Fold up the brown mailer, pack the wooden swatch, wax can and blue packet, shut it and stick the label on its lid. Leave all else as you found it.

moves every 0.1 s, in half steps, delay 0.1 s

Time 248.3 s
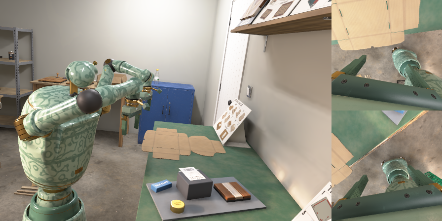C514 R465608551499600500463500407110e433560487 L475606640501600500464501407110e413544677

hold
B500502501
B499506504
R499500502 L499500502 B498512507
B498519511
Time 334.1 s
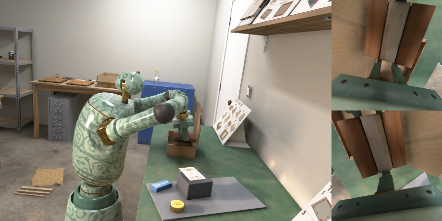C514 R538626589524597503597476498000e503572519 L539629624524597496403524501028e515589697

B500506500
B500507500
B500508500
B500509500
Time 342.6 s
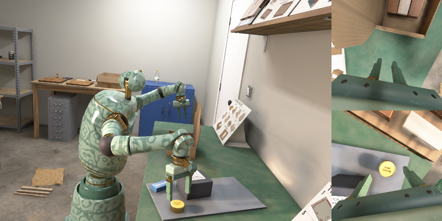C514 R526645476510599487424499435088e450608494 L540625687521598498402521504028e498593749

R501548498
R501534498
R501518498
hold
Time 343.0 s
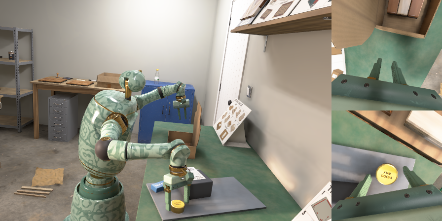C514 R526655475511598485424499435088e449609494 L540625687521598498402521504028e498593749

hold
R498498501500500500494
hold
hold
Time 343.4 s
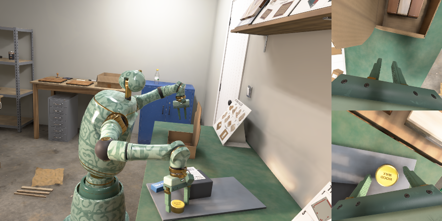C514 R526655475511598485424499434082e449609494 L540625687521598498402521504028e498593749

R500498500500500500494
hold
R500500500500500500494
hold
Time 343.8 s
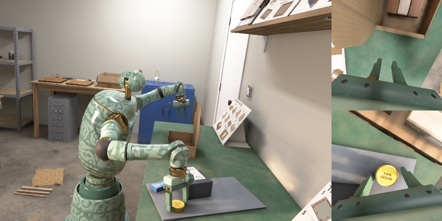C514 R526655475511598486424499434070e449609494 L540625687521598498402521504028e498593749

R498498501500500500494
R498498501
R498498499500500500494
hold
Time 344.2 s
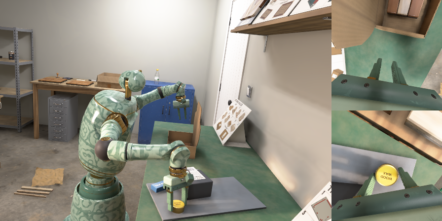C514 R526655475511598486424499434058e449609494 L540625687521598498402521504028e498593749

R500500500500500500494
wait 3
R500500500500500500494
hold
hold
R501448504
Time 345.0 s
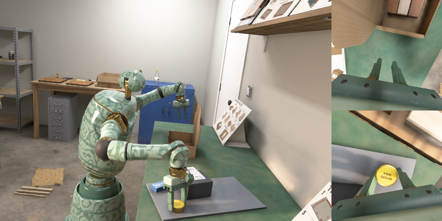C514 R526655475511598486424499435056e449609494 L540625687521598498402521504028e498593749

R501400511
R505388543500492500500
R506410576500482500500
R509436602500474500500e511474505
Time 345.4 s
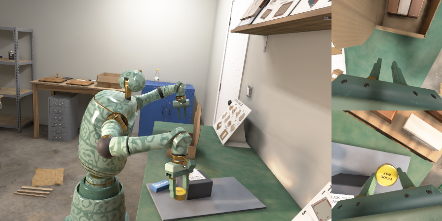C514 R527637481512598486427499431056e452605495 L540625687521598498402521504028e498593749

R510456615502470501500e513474506
R510468621502468501500e521472508
R511476624502468501500e526470509
R513478626502468501500
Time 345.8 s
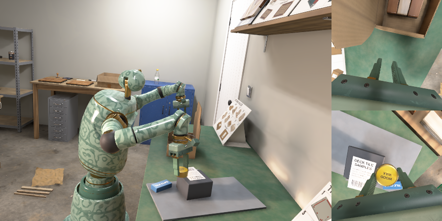C514 R529629505514598489444499417056e456599496 L540625687521598498402521504028e498593749

R508480627502468501500
R508484629502468501500
R510488629502468501500
R510492629502468501500
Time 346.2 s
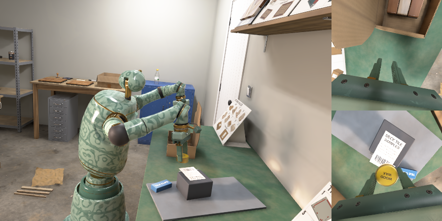C514 R531625532516598492464498407056e465591500 L540625687521598498402521504028e498593749

R510494629502468501500
R508494629502468501500
R508494629502468501500
R507494631502468499500
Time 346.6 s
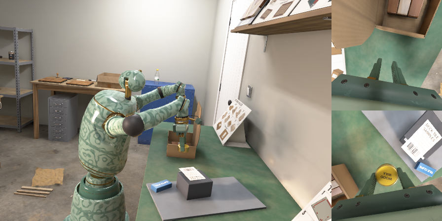C514 R533624559516599496486498401056e479582509 L540625687521598498402521504028e498593749

R510494629502468499500
R510494627502468501500
R508496629502468501500
R508498629502468499500
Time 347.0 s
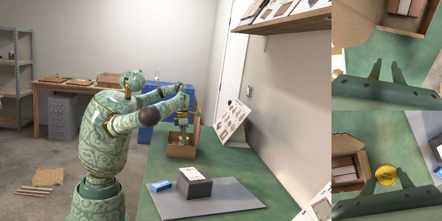C514 R535623586516599500509498400056e494576525 L540625687521598498402521504028e498593749

R508502629502468499500
R508506629502468501500
R508512629502468501500
R506516626502466499500
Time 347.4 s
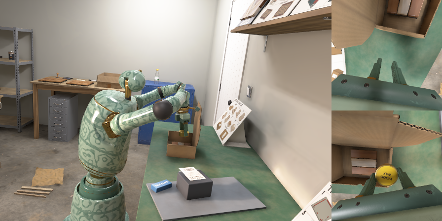C514 R537624613515599504532499405056e506574545 L540625687521598498402521504028e498593749

R505524624502466499500
R504546611502472499500
R503572592502478499500
R502598554
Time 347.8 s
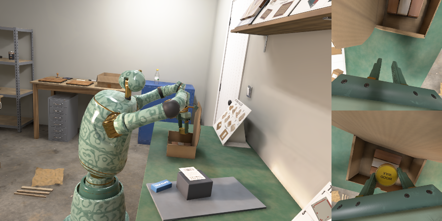C514 R538632637514599507552499414056e515582565 L540625687521598498402521504028e498593749

R499608520502494499500
R497584503
R498550499500500500500
R498520499
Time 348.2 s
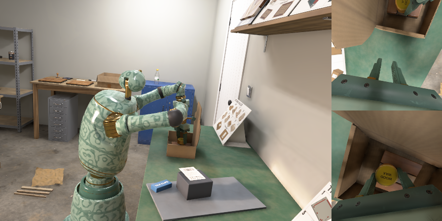C514 R539651642514599509555500417057e518592566 L540625687521598498402521504028e498593749

hold
hold
hold
R500498500500500500500
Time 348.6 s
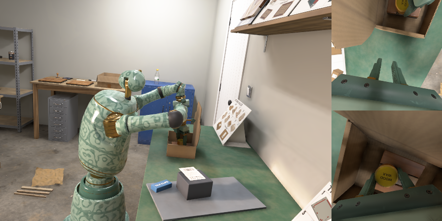C514 R538652642515599509555499416056e518592566 L540625687521598498402521504028e498593749

hold
hold
hold
R498500499500500500514
hold
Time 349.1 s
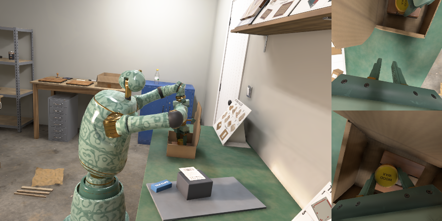C514 R539652642515599509555499416056e518592566 L540625687521598498402521504028e498593749

hold
hold
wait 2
R498498499
R498480499
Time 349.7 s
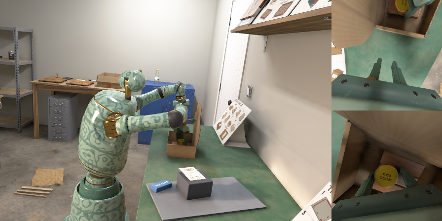C514 R539652642514599509555499416070e518592566 L540625687521598498402521504028e498593749

R500454500
R499420498
R498394491
R491406458499498502500
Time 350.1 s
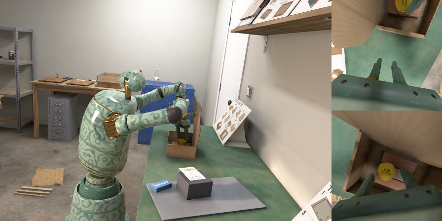C514 R538636641515599509555499416070e515583566 L540625687521598498402521504028e498593749

R480438416
R475472387500498500500
R472496378500496500500
R470508377498496501500
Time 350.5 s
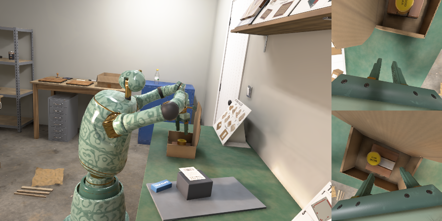C514 R534628620515598510557500418070e508579545 L540625687521598498402521504028e498593749

R468512375498496501500
R470512375
R470512375498496501500e434540394
R470512375
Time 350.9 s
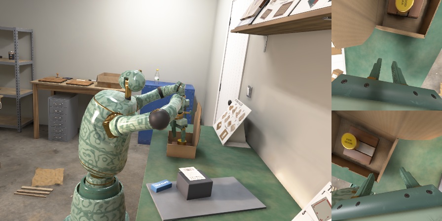C514 R528630594515598510559499419070e496585521 L540625687521598498402521504028e498593749

R468512375498498501500
R468510375499496502500
R470510375
R470512375497496503500
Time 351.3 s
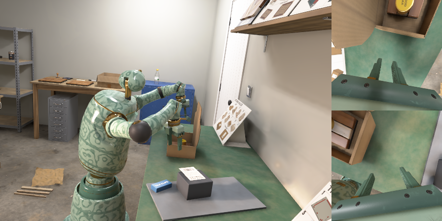C514 R522632567514598511561500421070e475595503 L540625687521598498402521504028e498593749

R468512377
R468512375498498501500
R468512377498496501500
R470512375
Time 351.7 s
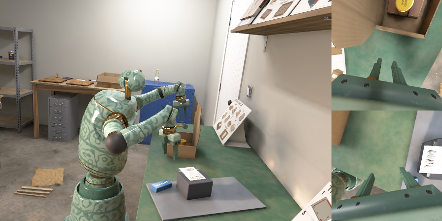C514 R515635542514598511563500422070e454605495 L540625687521598498402521504028e498593749

R470512375498498501500
R468512375499496502500
R467512379
R477508417498498501500
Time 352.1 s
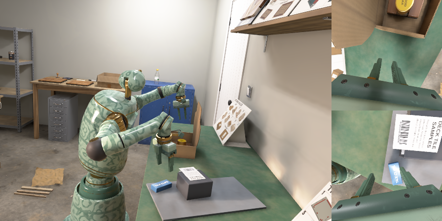C514 R509637516513598512565500424070e438611494 L540625687521598498402521504028e498593749

R491504464
hold
hold
R499528502e496512501
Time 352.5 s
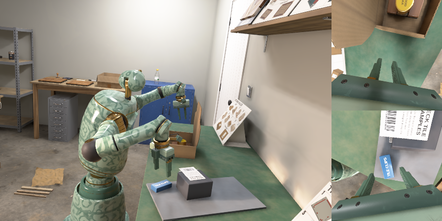C514 R509637511513599511565500424070e436612494 L540625687521598498402521504028e498593749

R501556502e489518501 Le500504500
R503568503e487518503 Le498502499
R503562503
R499550504
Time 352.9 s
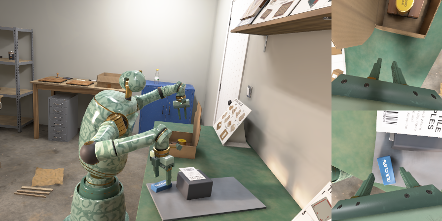C514 R509650512513599510565499424070e434615494 L540624687521598498402521504028e498593749

R499536502
R502518501
hold
hold
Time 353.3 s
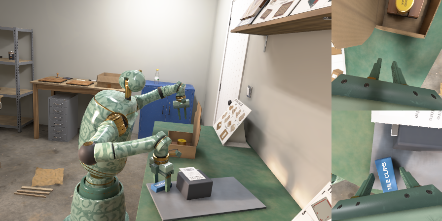C514 R510655512513599510565499424070e433616495 L540625687521598498402521504028e498593749

R498498499500500500496
hold
hold
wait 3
R499500502500500500496
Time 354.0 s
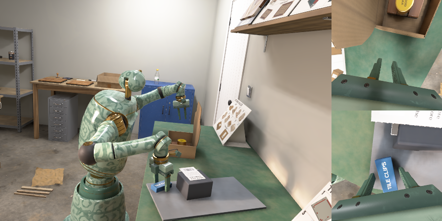C514 R510655512513599510565499424066e433616495 L540625687521598498402521504028e498593749

hold
R498498499500500500496
R498498499
R500500500500500500496
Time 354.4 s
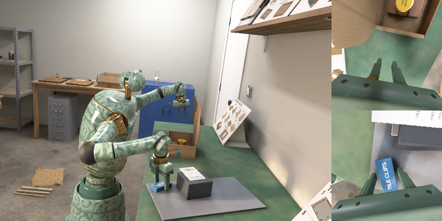C514 R510655512513599510565499424058e433616495 L540625687521598498402521504028e498593749

R500500500
R500498500500500500496
R498498499
R498500499500500500496
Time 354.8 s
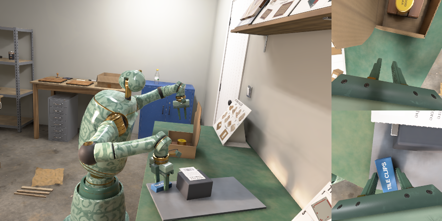C514 R510655512513599510565500424050e433616495 L540625687521598498402521504028e498593749

hold
R499498502500500500496
R499498502
R500498500500500500496
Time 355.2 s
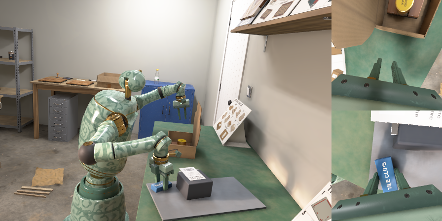C514 R510655512513599510565500424042e433616495 L540625687521598498402521504028e498593749

R498500499
R498500499500500500496
hold
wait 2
R501446502500500500506
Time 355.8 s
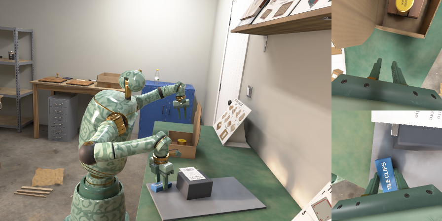C514 R510655512513599510565500424039e433616495 L540625687521598498402521504028e498593749

R505394512500502500500
R513386543500508500500
R521406574498514499500
R528430601501518498500
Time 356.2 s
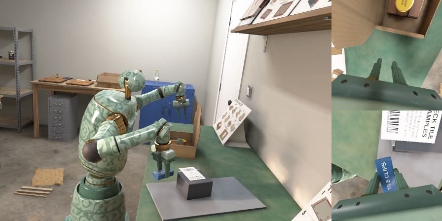C514 R511636518513599510562499422039e442610494 L540625687521598498402521504028e498593749

R530450616501522498500
R530464623501524498500e587452514 Le502500501
R532474625501524498500e589446523
R531480627502524499500e592440534
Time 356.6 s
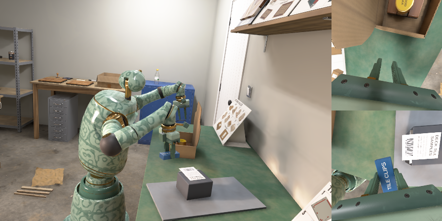C514 R517627542515599506548498413039e461600497 L540625687521598498402521504028e498593749

R531484627502524499500e598446544
R531486627502522499500e600444559
R531490627502522499500
R531492627501524496500
